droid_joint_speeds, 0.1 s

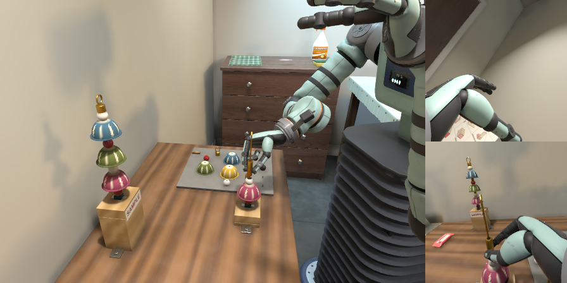R joints 47 14 -52 105 16 -94 148, 524 71 138, 46 65 -61, 84 -55 5, 1, tips 13 29 104, 13 48 106, 6 37 55. L joints 44 18 18 131 19 -81 105, 546 315 475, 94 -35 1, -33 -88 -34, 81, tips 13 10 103, 18 -89 104, 3 -90 105. Torso joints 233. Base. Camera 690 601 483, -13 -88 -45, -99 16 -1

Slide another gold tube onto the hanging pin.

[0.00, 0.00, -0.01, -0.04, -0.03, 0.05, 0.00, 1.00, -0.010, -0.030, 0.010, -0.010, 0.040, 0.020, 0.000, 0.000, 0.000, 0.00, 0.00, 0.00, 0.00, 0.00, 0.00, 0.00, 0.00, 0.000, 0.000, 0.000, 0.000, 0.000, 0.000, 0.000, 0.000, 0.000, 0.000, 0.000, 0.000, 0.00]
